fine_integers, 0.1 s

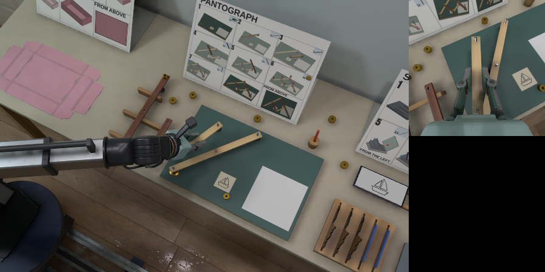R 699 517 87, 27 62 -74, 92 -40 0, 19. Base. Camera 997 123 1239, -23 33 -92, 88 47 -5
69862,51695,8654,-21857,-14264,-8384,1865,0,0,0

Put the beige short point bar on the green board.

77664,49440,8651,-22936,-13048,-8843,0,0,0,0
